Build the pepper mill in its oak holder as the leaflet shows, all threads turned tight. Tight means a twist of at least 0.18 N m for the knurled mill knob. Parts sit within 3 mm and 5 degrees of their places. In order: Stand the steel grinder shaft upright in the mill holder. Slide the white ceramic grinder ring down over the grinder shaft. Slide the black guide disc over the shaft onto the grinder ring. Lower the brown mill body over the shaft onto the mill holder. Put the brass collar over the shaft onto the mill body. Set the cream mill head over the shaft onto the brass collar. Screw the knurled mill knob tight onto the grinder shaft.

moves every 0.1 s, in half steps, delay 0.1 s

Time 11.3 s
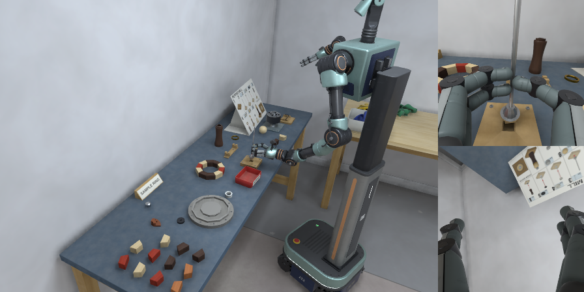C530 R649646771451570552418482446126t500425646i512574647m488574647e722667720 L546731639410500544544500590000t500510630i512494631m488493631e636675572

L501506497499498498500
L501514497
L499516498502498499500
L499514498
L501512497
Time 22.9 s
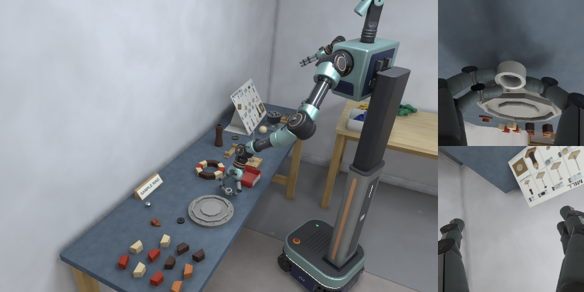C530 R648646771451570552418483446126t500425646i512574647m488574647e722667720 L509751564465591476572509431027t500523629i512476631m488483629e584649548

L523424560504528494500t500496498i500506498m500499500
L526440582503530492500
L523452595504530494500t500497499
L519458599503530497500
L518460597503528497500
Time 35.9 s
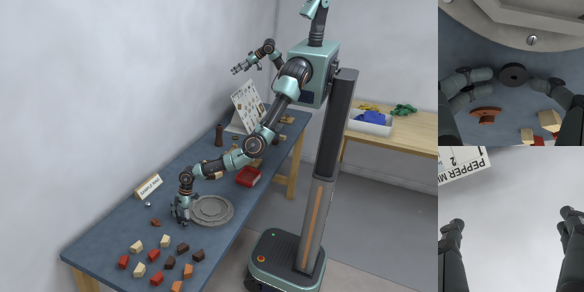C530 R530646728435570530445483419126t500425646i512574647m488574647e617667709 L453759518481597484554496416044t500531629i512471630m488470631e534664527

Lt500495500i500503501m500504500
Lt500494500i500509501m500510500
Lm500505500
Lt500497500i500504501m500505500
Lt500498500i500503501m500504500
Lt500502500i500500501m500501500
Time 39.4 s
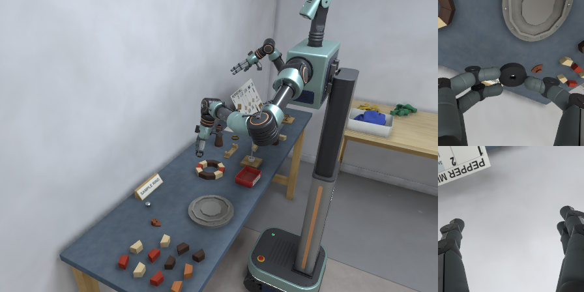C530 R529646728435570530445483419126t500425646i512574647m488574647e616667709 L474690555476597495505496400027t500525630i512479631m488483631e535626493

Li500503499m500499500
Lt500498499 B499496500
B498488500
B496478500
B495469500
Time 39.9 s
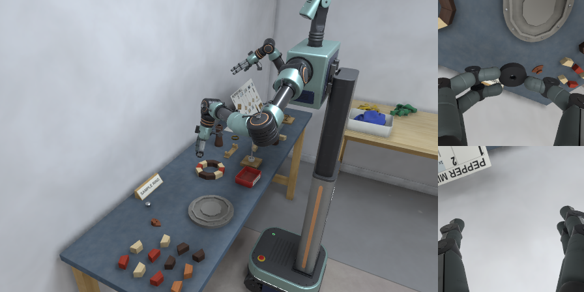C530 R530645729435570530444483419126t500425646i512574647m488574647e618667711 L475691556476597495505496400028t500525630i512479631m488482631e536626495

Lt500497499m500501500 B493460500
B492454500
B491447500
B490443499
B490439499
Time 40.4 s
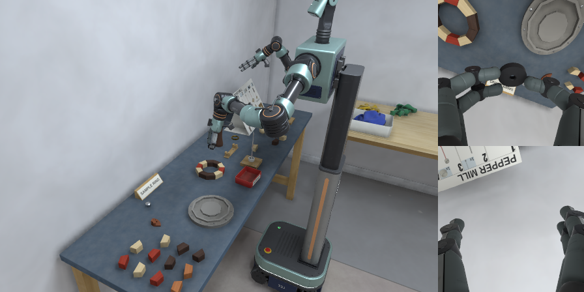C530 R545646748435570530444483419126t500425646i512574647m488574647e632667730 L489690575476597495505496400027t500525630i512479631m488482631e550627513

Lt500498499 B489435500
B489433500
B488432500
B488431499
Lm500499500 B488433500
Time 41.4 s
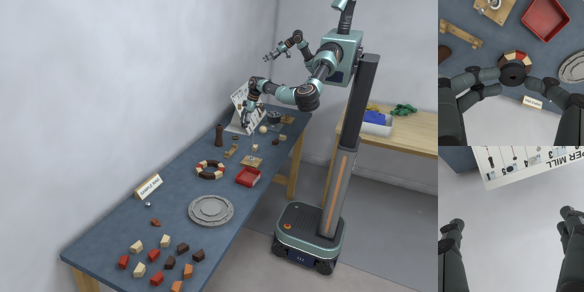C530 R588646804435570530444483419126t500425646i512574647m488574647e675667785 L532690631476597495505496400028t500525630i512479631m488482631e592627569

Lt500497499 B495467500
B496474500
Lt500498499 B497484500
B498493500
hold
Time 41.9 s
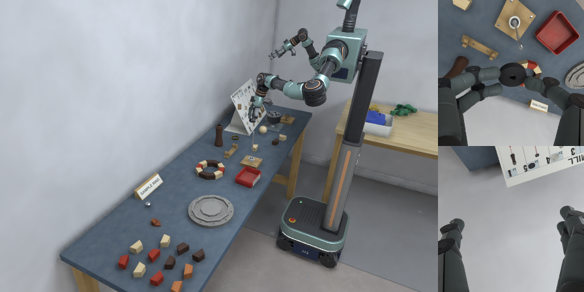C530 R599646818435570530444482419126t500425646i512574647m488574647e685667798 L543690645476597495505496400027t500525630i512479631m488482631e603627582

hold
Lm500499500
hold
hold
L508508494
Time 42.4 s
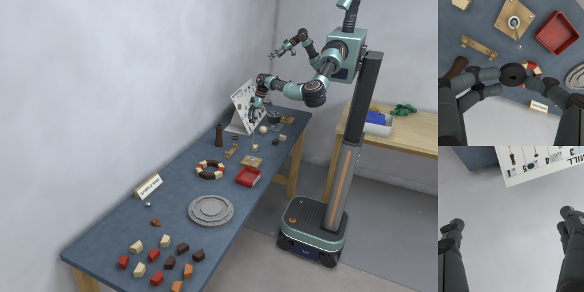C530 R598645816435570530444483419126t500425646i512574647m488574647e686667798 L542691643476597495505496400028t500525630i512479631m488482631e603627582

L511524482500498500500
L512530479m500501500
L511526486t500497499
L507514492
hold
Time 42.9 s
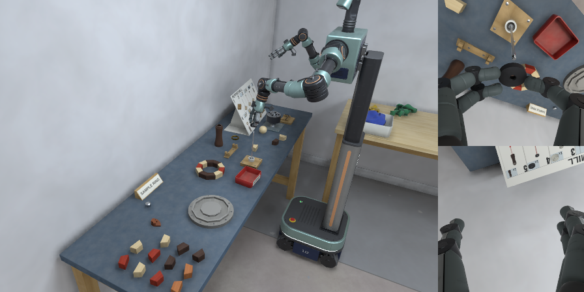C530 R599646817435570530444483419126t500425646i512574647m488574647e686667798 L545697641476597495506496400028t500525630i512479631m488482631e603621580

Lt500498499
L504498500
hold
L504500498
L505510498496500502500m500499500
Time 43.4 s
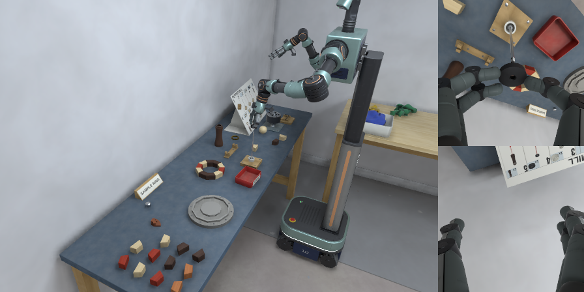C530 R599646817435570530444483419126t500425646i512574647m488574647e686667798 L545697640476597495506496400027t500525631i512479631m488482631e603620580

L508520499493500503500
L507522501493500503500
L505518502
L504516500m500501500
L504516498499500503500
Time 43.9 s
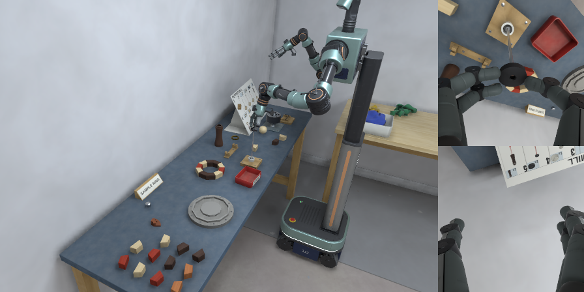C530 R599646817435570530444483419126t500425646i512574647m488574647e686667798 L546702640475596491506492400028t500525631i512479631m488482631e610638584

L504524498501500506500
L504534500501500513500
L504546500504500523500
L504554500505500531500
L506560499504500529500
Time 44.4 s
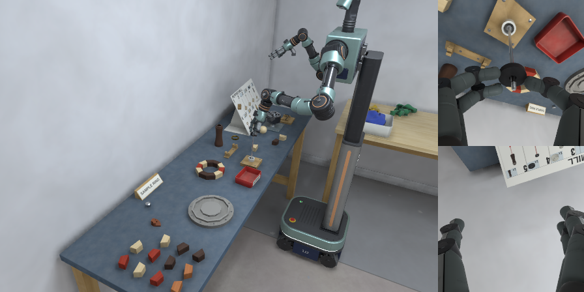C530 R599646817435570530444483419126t500425646i512574647m488574647e686667798 L545711640465593492506494400027t500525631i512479631m488482631e618646586

L506568499502500523500m500499500
L504578500499500513500
L503586501
L501584502501500502500
L500576500m500501500
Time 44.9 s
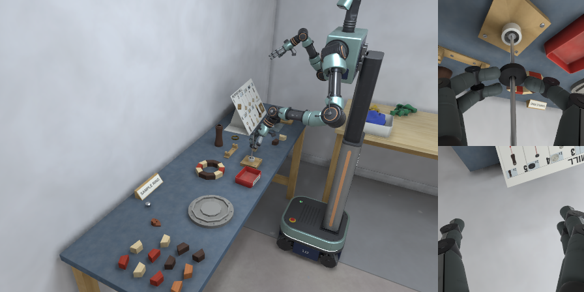C530 R599646817435570530444483419126t500425646i512574647m488574647e686667798 L546731640450587494507497400028t500525631i512479631m488482631e636662597

L502558499
L504540498
L502524499
L503518501
hold
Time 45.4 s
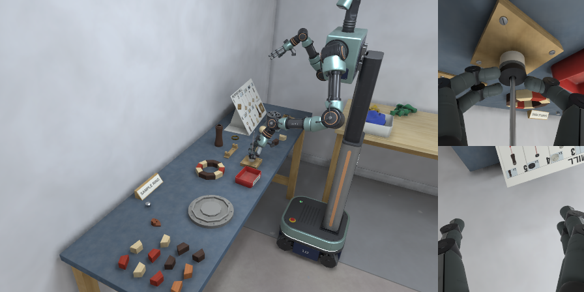C530 R599646817435570530444483419126t500425646i512574647m488574647e686667798 L546746640450586494507497400028t500525631i512479631m488482631e640669606

L502502499
hold
hold
Lm500499500
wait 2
L501498497
Lm500500499
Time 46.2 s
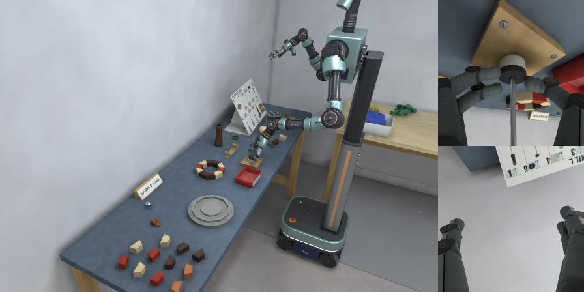C530 R599646817435570530444483419126t500425646i512574647m488574647e686667798 L546748640450586494507497400028t500525630i512480631m488482631e640670607

hold
hold
L502496499t500499499i500502499
Lt500500501i500501500m500500501
Lt500502500i500498500m500498501
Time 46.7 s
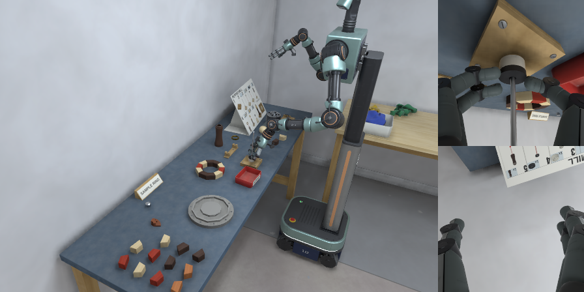C530 R599646817435570530444483419126t500425646i512574647m488574647e686667798 L546747640450586494507497400028t500525630i512480631m488482630e640669607

Lt500503500i500497500m500497501
Lt500505499i500495500m500495500
Lt500507499i500491500m500489500
Lt500504500
Lt500501500
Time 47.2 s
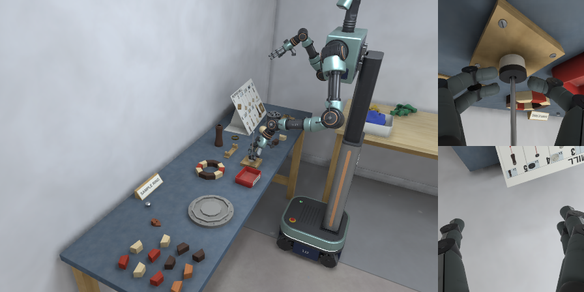C530 R599646817435570530444483419126t500425646i512574647m488574647e686667798 L546747640450586494507497400037t500530630i512475631m488477631e640669607

L504494500t500502501i500494502m500493502
L516472502t500503502i500495503m500494503
L532450507
L539444533t500502502m500498502
L534450561
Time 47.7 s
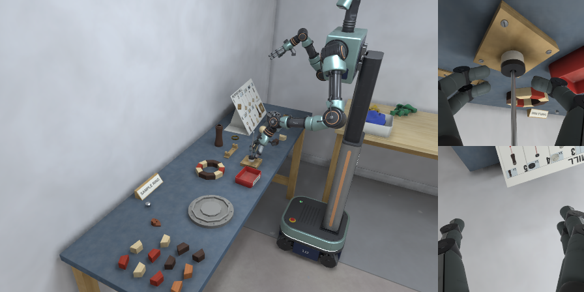C530 R599646817435570530444483419126t500425646i512574647m488574647e686667798 L549742641450586494507497400052t500535632i512466634m488466634e642667603

L508468584
L478484596498502501500
L449490591498504501500
L434488576498506501500
L421486564501510502500
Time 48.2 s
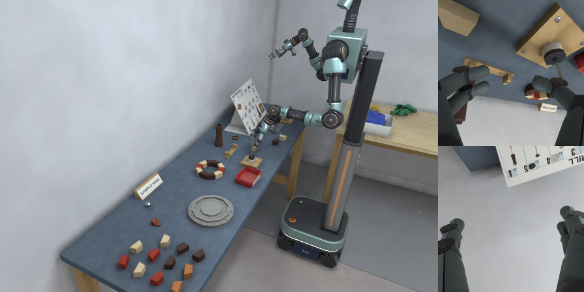C530 R599646817435570530444483419126t500425646i512574647m488574647e686667798 L547734662450586494506496400053t500535633i512466634m488465635e644677624

L415484558503512501500
L416482556502512499500
L418482557502514499500
L421484562504518498500
L430488563504522498500
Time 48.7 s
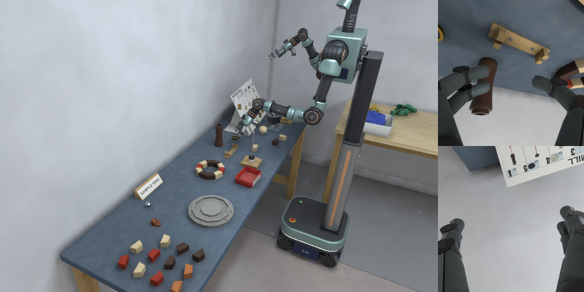C530 R599646817435570530444483419126t500425646i512574647m488574647e686667798 L525731680449586500495497400053t500535633i512466634m488465635e625680643

L444492552504522500500
L459496536504520500500
L481498515
hold
L502498499
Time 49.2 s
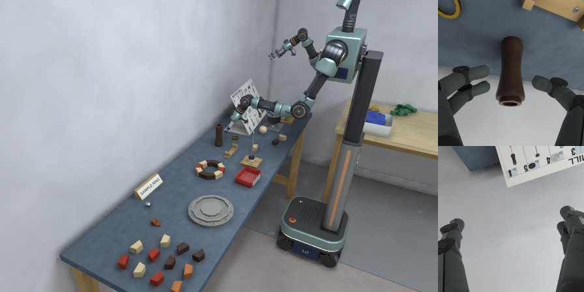C530 R599646817435570530444483419126t500425646i512574647m488574647e686667798 L511729692451587511478500402053t500535633i512466634m488465635e611676651

hold
L498500501
L484514503
L469528505
L464532508
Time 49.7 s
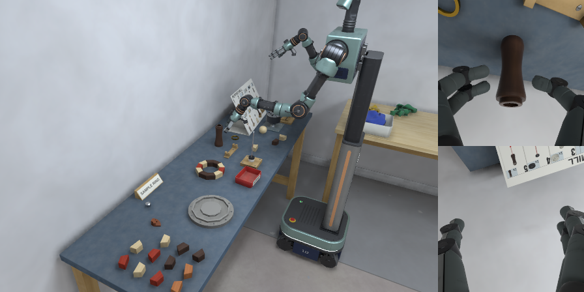C530 R599646817435570530444483419126t500425646i512574647m488574647e686667798 L509731693451587511478500402053t500535633i512466634m488465635e609675652

L462532508
L468528506
L476522504
L484514503
L489508500
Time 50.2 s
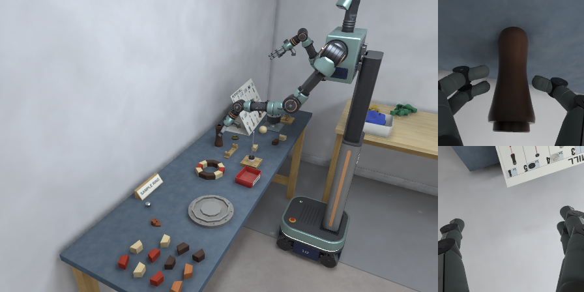C530 R599646817435570530444483419126t500425646i512574647m488574647e686667798 L499739695451587511478500402053t500535633i512466634m488465635e600670658

L496504500
hold
hold
Lt500497498i500504496m500504496
Lt500494496i500505496m500505496
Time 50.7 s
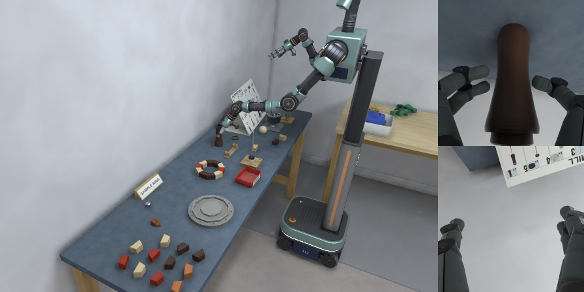C530 R599646817435570530444483419126t500425646i512574647m488574647e686667798 L498741695451587511478500402053t500535633i512466634m488465634e597668659

Lt500495497
Li500504499m500504499
Lt500504502i500505500m500505500
Li500505500m500505500
Li500505500m500505500
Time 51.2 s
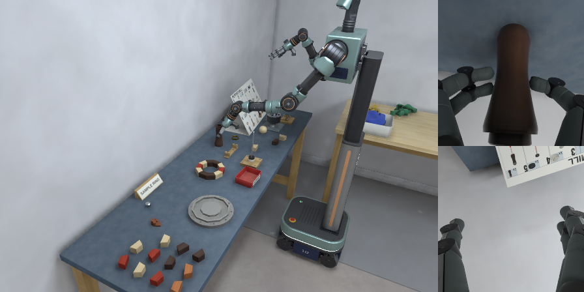C530 R599646817435570530444483419126t500425646i512574647m488574647e686667798 L498741695451587511478500402043t500532631i512473631m488472631e597668659

Li500505500m500505500
Li500505500m500505500
Li500505500m500505500
Li500505500m500505500
Lt500499499i500501500m500501500
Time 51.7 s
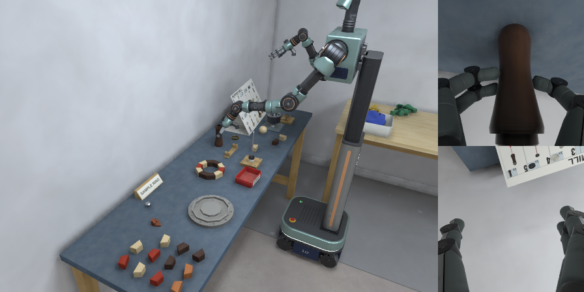C530 R599646817435570530444483419126t500425646i512574647m488574647e686667798 L498741696451587511478500402039t500535632i512479631m488479631e597668659

Lt500494497i500501499m500502499
Lt500491496i500503498m500503498
Lt500490496i500505497m500506497
Li500506497
Li500507497
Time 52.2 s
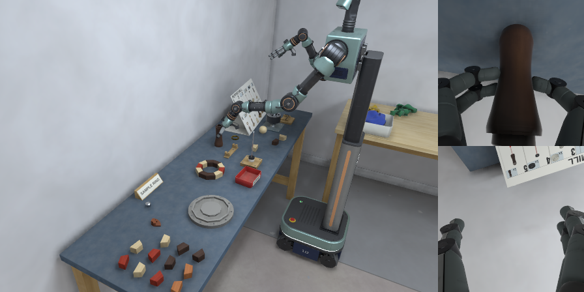C530 R599646817435570530444483419126t500425646i512574647m488574647e686667798 L498741695451587511478500402036t500533630i512479631m488479631e597668659

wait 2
Lt500493498
hold
L501496497
hold
L502496499
hold
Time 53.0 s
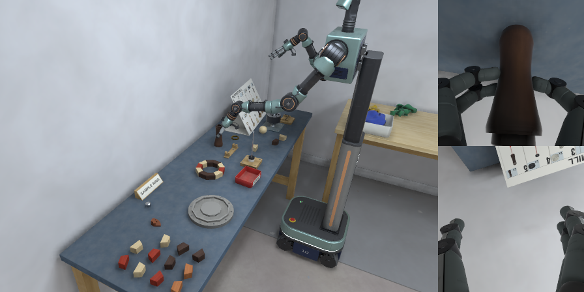C530 R599646817435570530444483419126t500425646i512574647m488574647e686667798 L498741695451587511478500402036t500532630i512479631m488479631e597668659

hold
L502464499500502500500
L504432498500506500500
L512408492500512500500
L524400485502516499500
L539404474502518499500i500508496m500507496
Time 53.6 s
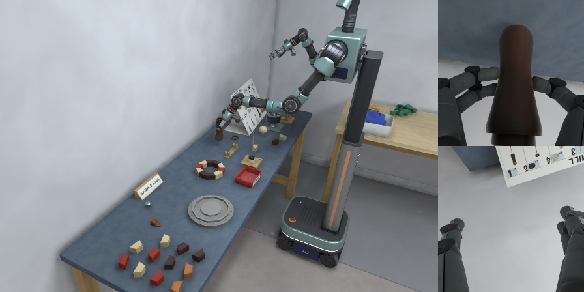C530 R599646817435570530444483419126t500425646i512574647m488574647e686667798 L499726695452587514472500404036t500532630i512479631m488479631e600670655

L552410463501520497500
L561414459501518497500
L562416459502514499500
L564418458502512499500
L562418459499510498500
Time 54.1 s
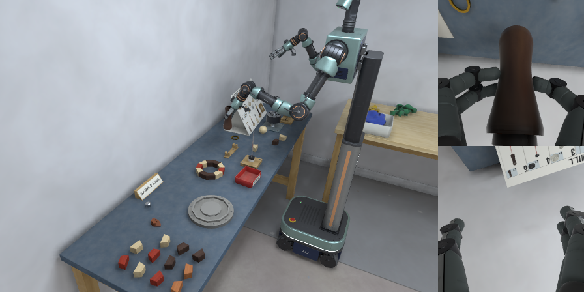C530 R599646817435570530444483419126t500425646i512574647m488574647e686667798 L513703685455587522458502409036t500533630i512480630m488480630e606673636

L561420461499508498500
L561424461501506497500
L551440468
L538456476
L523474487500500500500
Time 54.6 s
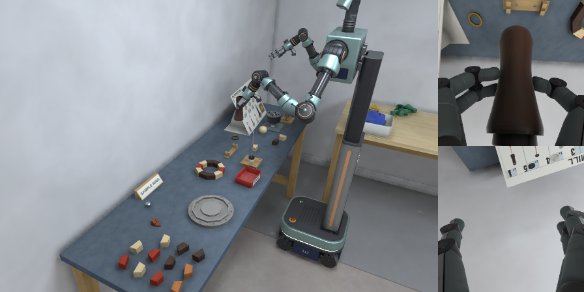C530 R599646817435570530444483419126t500425646i512574647m488574647e686667798 L528684676457587525453502412036t500533630i512480630m488480630e606664612

hold
hold
hold
hold
hold
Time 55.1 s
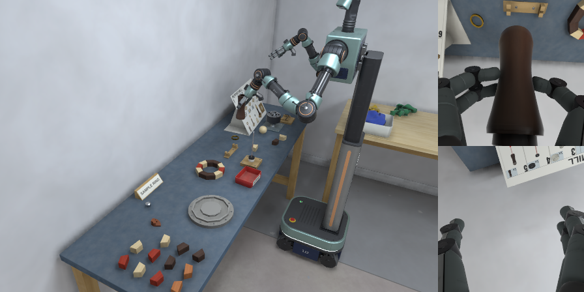C530 R599646817435570530444483419126t500425646i512574647m488574647e686667798 L529682675457587525453502412036t500533630i512480630m488480630e606660607

Lt500493499i500508496
L505498498
hold
hold
hold
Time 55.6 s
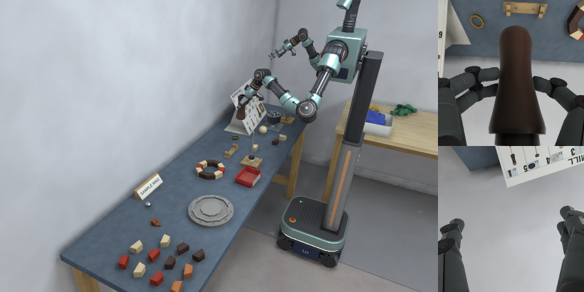C530 R599646817435570530444483419126t500425646i512574647m488574647e686667798 L530682675457587525453502412036t500534631i512480630m488480629e606660606

B497503500
B487509500
B474517500
B463525500
Lt500492498m500505498 B457530501
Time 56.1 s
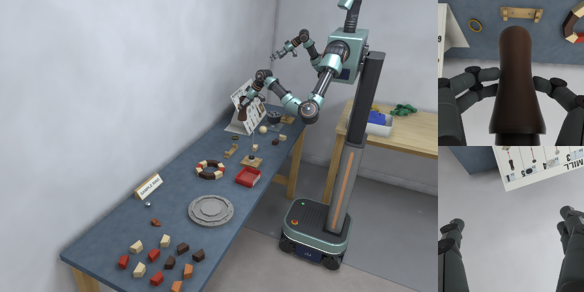C530 R602647811435570529444482419126t500425646i512574647m488574647e689667793 L533683669458587524453502412036t500534631i512480630m488481629e609660600

B454531501
B456529501
B465523500
B477516500
B491506500
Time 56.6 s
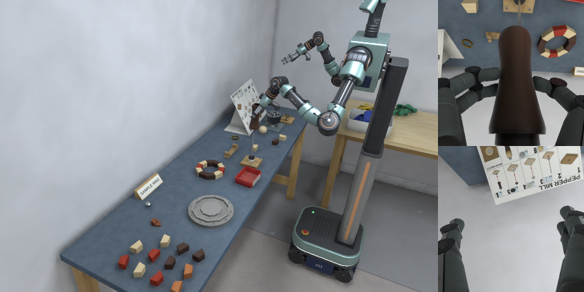C530 R616645783435569530444483419126t500425646i512574647m488574647e701667768 L547682641457587526453503412036t500534631i512480630m488480630e622660576

hold
L494500511
hold
hold
hold
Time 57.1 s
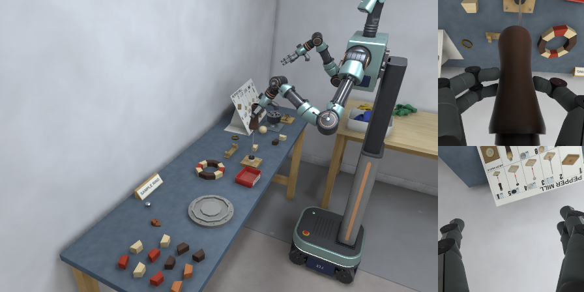C530 R615646786435570529444483419126t500425646i512574647m488574647e703667766 L546683643458587524453502412036t500533631i512480630m488480630e623660574

hold
hold
hold
hold
L500520500496500500500
